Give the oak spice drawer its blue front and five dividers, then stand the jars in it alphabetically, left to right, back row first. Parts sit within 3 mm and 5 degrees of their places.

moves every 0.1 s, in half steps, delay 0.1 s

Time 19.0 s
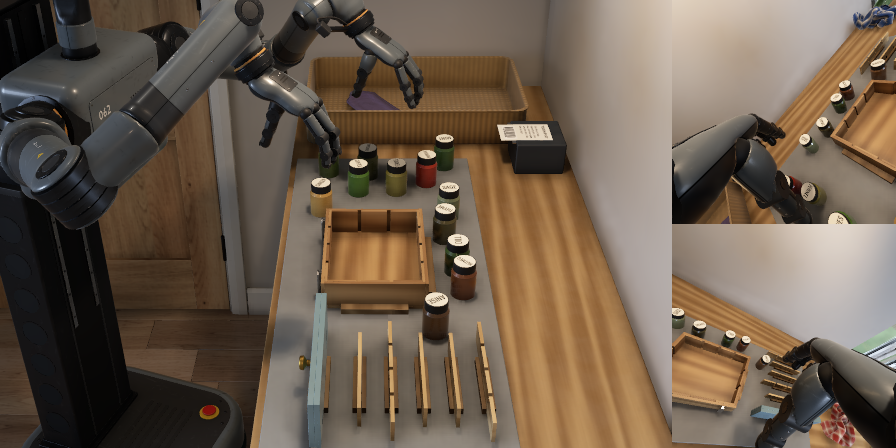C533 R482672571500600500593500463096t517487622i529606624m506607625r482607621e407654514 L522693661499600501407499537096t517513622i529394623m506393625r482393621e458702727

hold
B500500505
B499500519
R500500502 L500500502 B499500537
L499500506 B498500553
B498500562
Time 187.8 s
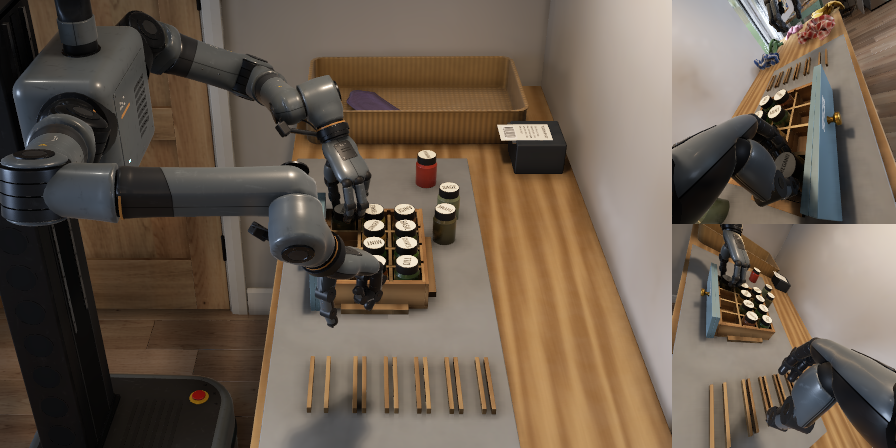C533 R498711515500600499573501568049t517514624i526579624m506579625r487540567e396651510 L500735623499600500447500585034t517479624i526428625m506429625r486458557e449708722

L500494500t500501500i500498500m500498500
L500486500t500506499i500495499m500495499r500500501
L500472502t500508499i501493499m500493499r500501505
L505460506t500505500i500496500m500495500r500502506
L522448528t500501500r500501506
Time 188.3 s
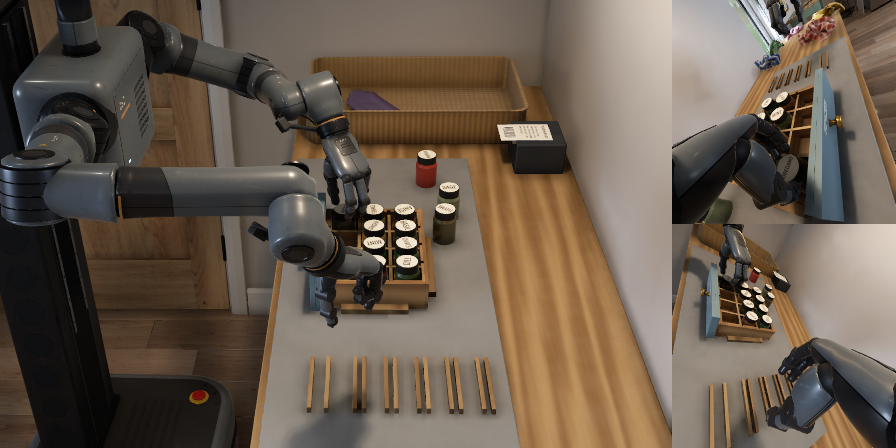C533 R498711515500600499573501568049t517514624i526579624m506579625r487540567e396651510 L500732623499600500447500585046t516485623i526422624m506423624r487458559e450707722

L542446550r500501504
L556468569r500500503
L565494580
L569508584r500500501
L569510582
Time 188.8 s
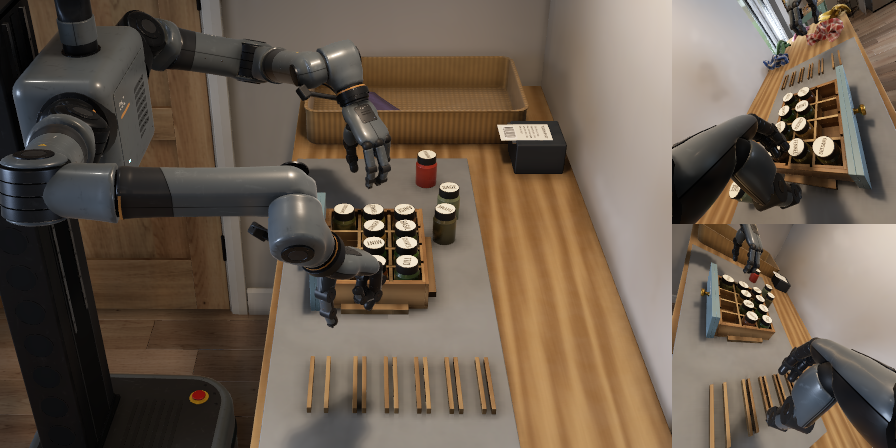C533 R498711515501600499574501568049t517514624i526579624m506579625r487540567e396651510 L512722638499600500447500584049t516486623i526421625m506421625r487460566e450700728

L569510582502500500500
L569510582
L569510582
L569510582
L567510580
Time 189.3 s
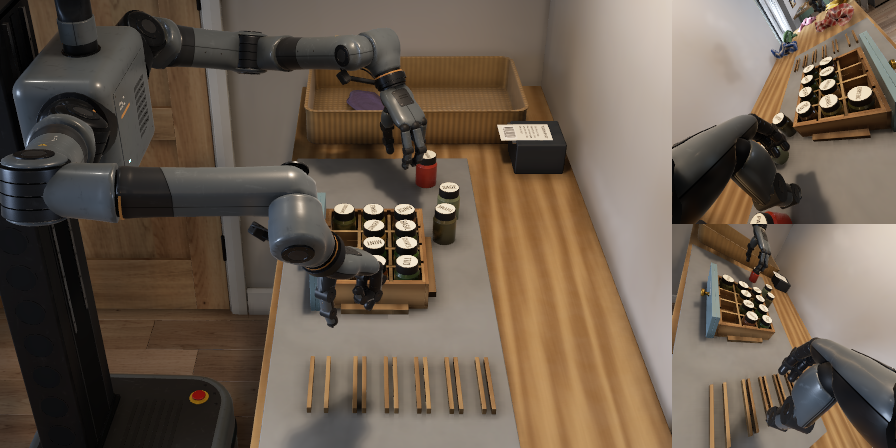C533 R498711515501600499574501568049t517514624i526579624m506579625r487540567e396651510 L531725661499600500447499585049t516486623i526421625m506421625r487460566e449697731

L562512574
L544514552
L525516530
L511510515
hold
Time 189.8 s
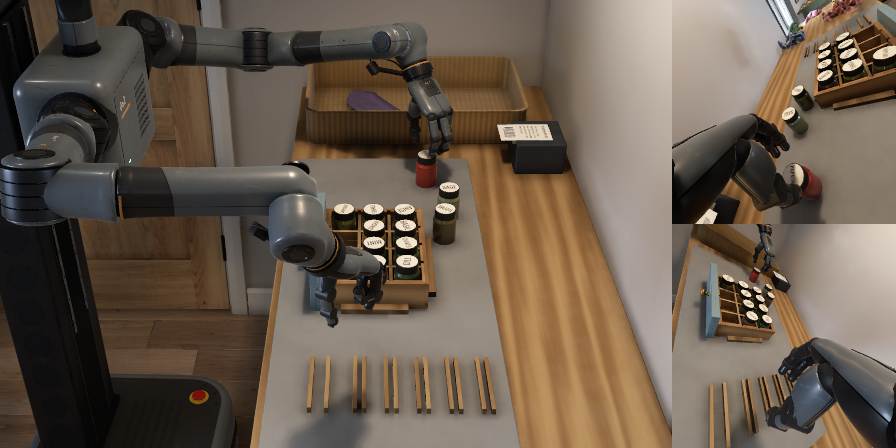C533 R498711515500600499573501568049t517514624i526579624m506579625r487540567e396651510 L545729677499600500447499585049t516486623i526421625m506421625r487460566e453694729

hold
hold
hold
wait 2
L498514502t501501501i500498500m500498500
L498528504
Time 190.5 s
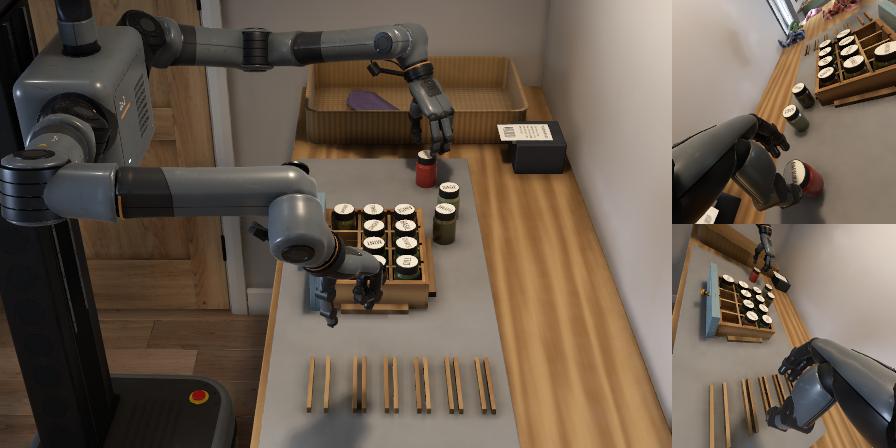C533 R498711515500600499574501568049t517514624i526579624m506579625r487540567e396651510 L545730678499600500446499584049t516486623i526421625m506421625r487460566e453694729

L498532504
L500528502
L500516500
hold
hold
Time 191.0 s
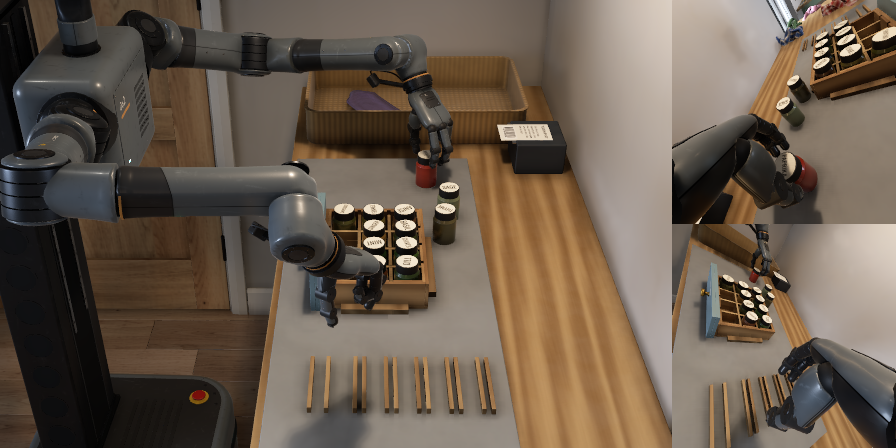C533 R498711515500600499573501568049t517514624i526579624m506579625r487540567e396651510 L545736679499600500446499584052t517487624i527419625m506419625r487460566e451697729

Lt500497500i500503500m500503500
L500500500t500495500i500505500m500505500
Lm500505500
Lt500495500i500505500m500505500
Lt500496500i500505500m500505500
Lt500495500i500505500m500505500
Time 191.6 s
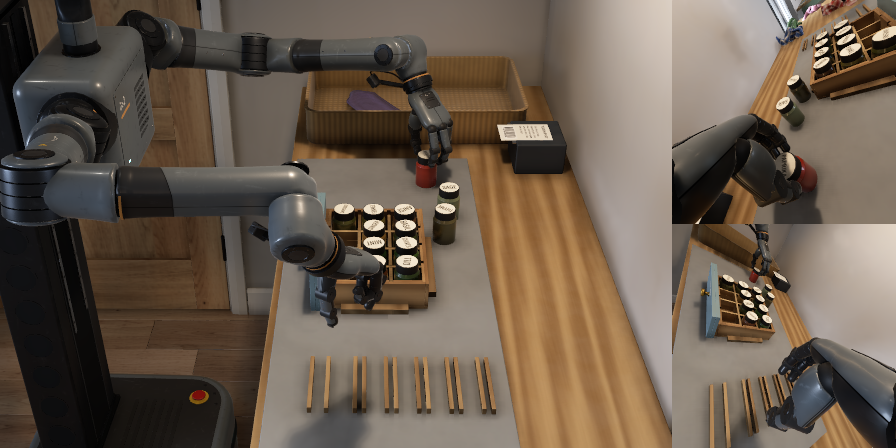C533 R498711515500600499573501568049t517514624i526579624m506579625r487540567e396651510 L545736679499600501446499584042t517482624i526424625m506425625r487460566e451697729

Lt500495500i500505500m500505500
Lt500494499i500503500m500503499
Lt501478494i499510497m500510496r500500498
Lt503465487i499517495m500516493r500500497
L498496500t504461484i498519494m500518492r500500497
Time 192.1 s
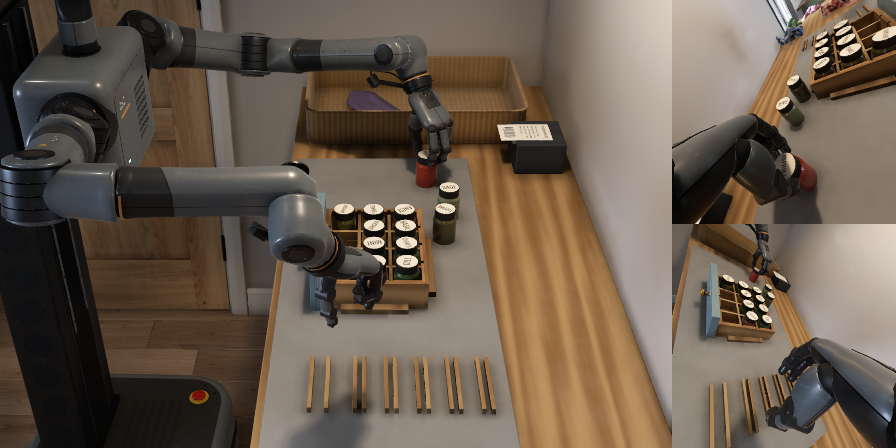C533 R498711515500600499574501568049t517514624i526579624m506579625r487540567e396651510 L545737679499600501446499584033t517478624i526429624m506429624r487460565e451697729

L498480498t505461484i498521494m500520492r500500497
L495460494t505462485r500500497e501482508
L482442472r500500497e501478510
L466436451r500500497
L454448432
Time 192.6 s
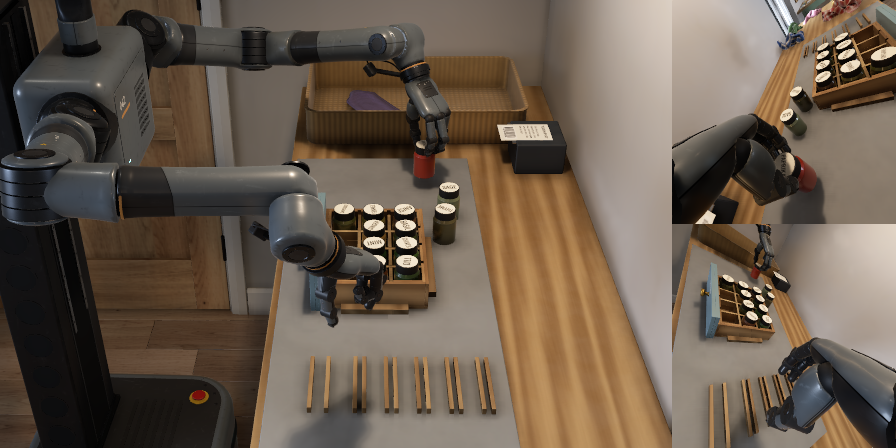C533 R498711516500600499573501568049t517514624i526579624m506579625r487540567e396651510 L542727674499600500446499584031t516477623i526429624m506429624r487460560e452694730

L445466419r500499498
L443476413
L441478413
L441476413r500499499
L441476413
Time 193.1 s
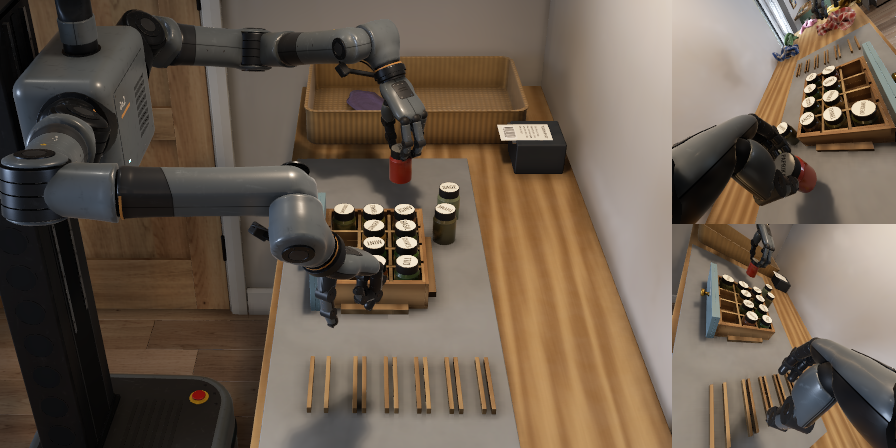C533 R498711515500600499573501568049t517514624i526579624m506579625r487540567e396651510 L527718651499600501446499584031t516477623i526429624m506429624r487459558e452694730

L441476413
L443476413
L443478413
L441478413
L443480415
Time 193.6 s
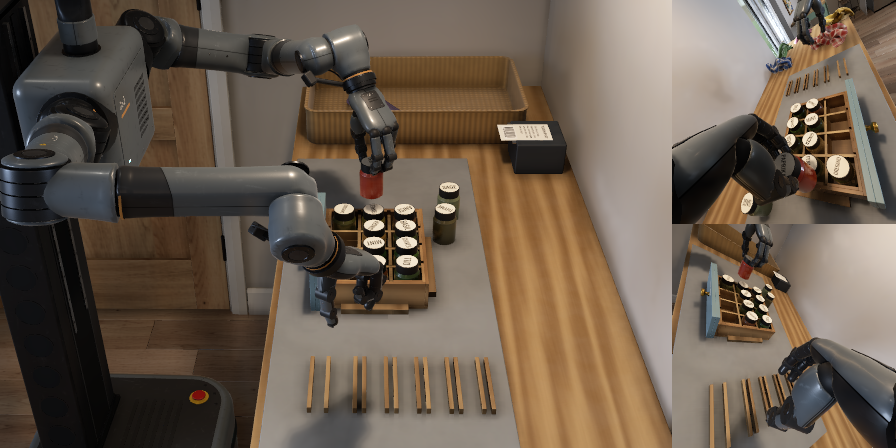C533 R498711515500600499573501568049t517514624i526579624m506579625r487540567e396651510 L511712627499600501446499584031t516477623i526429624m506429624r487458557e457695721

L445488419
L456514432
L468538451
L482544474
L493538491
